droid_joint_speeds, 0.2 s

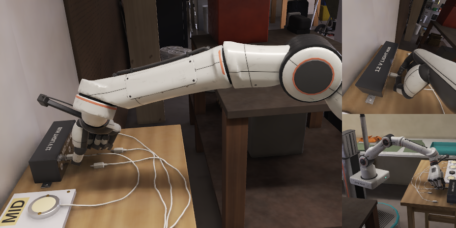R joints -2 45 60 -59 64 92, 892 -83 22, 40 8 -91, 17 -98 -1, 0, tips 24 51 154, 26 77 157, 9 64 89, -14 61 80, -31 60 72. Torso joints 392. Camera 429 604 503, 24 -87 -42, -97 -24 -6

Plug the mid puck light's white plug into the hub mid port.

[0.00, 0.02, -0.04, 0.00, 0.02, -0.02, 1.00, 0.001, -0.015, 0.004, -0.001, 0.010, 0.005, 0.000, 0.000, 0.000, 0.000, 0.000, 0.000, 0.000, 0.000, 0.000, 0.000]
